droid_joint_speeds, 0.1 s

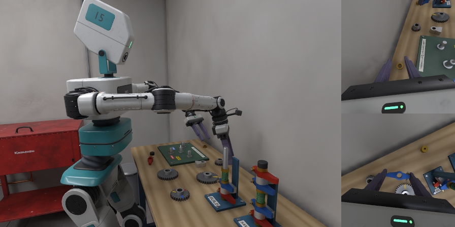R joints 92 1 -104 54 -94 73 -115, 627 -19 92, 26 -4 -96, -17 -99 -1, 81. L joints 93 79 -119 95 -49 30 -59, 523 357 62, 50 -50 -71, -70 -71 0, 46. Torso joints 356. Base. Camera 482 -966 491, -13 97 -20, 99 13 -3

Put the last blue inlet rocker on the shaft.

[0.30, 0.00, 0.04, 0.15, 0.12, 0.55, 1.48, 0.44, 0.02, 0.01, -0.01, 0.03, -0.04, -0.01, 0.04, 0.64, 0.000, 0.000, 0.000, 0.00]
